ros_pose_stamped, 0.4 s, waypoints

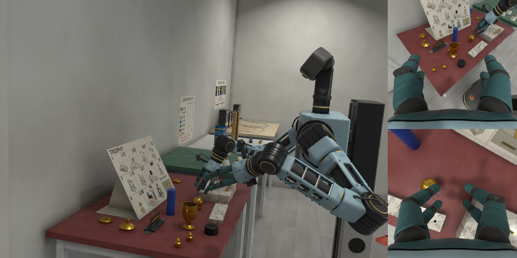R 511 -131 82, 39 17 -91, 41 -91 0, 42, tips 19 -29 131, 19 29 131, -19 29 131, -19 -29 131. L 335 325 258, 62 -62 -49, -68 -73 6, 112, tips 19 66 131, 19 -66 131, -19 -66 131, -19 66 131. Base. Camera 167 1550 587, 23 -96 -14, -97 -24 6
right_pose: {position: {x: 0.5107, y: -0.1314, z: 0.0822}, orientation: {x: -0.955, y: -0.203, z: -0.212, w: 0.045}}
right_gripper: {position: 0.0420}
right_thumb: {thumb_x: 0.0186, thumb_y: -0.0292, thumb_z: 0.1311}
right_index: {index_x: 0.0186, index_y: 0.0289, index_z: 0.1312}
right_middle: {middle_x: -0.0186, middle_y: 0.0289, middle_z: 0.1312}
right_ring: {ring_x: -0.0186, ring_y: -0.0289, ring_z: 0.1312}
left_pose: {position: {x: 0.3345, y: 0.3251, z: 0.2584}, orientation: {x: 0.807, y: -0.304, z: 0.461, w: 0.209}}
left_gripper: {position: 0.1117}
left_thumb: {thumb_x: 0.0186, thumb_y: 0.0661, thumb_z: 0.1310}
left_index: {index_x: 0.0186, index_y: -0.0662, index_z: 0.1310}
left_middle: {middle_x: -0.0186, middle_y: -0.0662, middle_z: 0.1310}
left_ring: {ring_x: -0.0186, ring_y: 0.0662, ring_z: 0.1310}
base: {forward: 0.0000, left: 0.0000, turn_left: 0.000}

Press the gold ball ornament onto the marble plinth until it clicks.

right_pose: {position: {x: 0.4940, y: -0.0840, z: 0.0772}, orientation: {x: -0.955, y: -0.203, z: -0.211, w: 0.054}}
right_index: {index_x: 0.0186, index_y: 0.0293, index_z: 0.1314}
right_middle: {middle_x: -0.0186, middle_y: 0.0293, middle_z: 0.1314}
right_ring: {ring_x: -0.0186, ring_y: -0.0292, ring_z: 0.1314}
left_pose: {position: {x: 0.3342, y: 0.3246, z: 0.2587}, orientation: {x: 0.807, y: -0.304, z: 0.461, w: 0.208}}
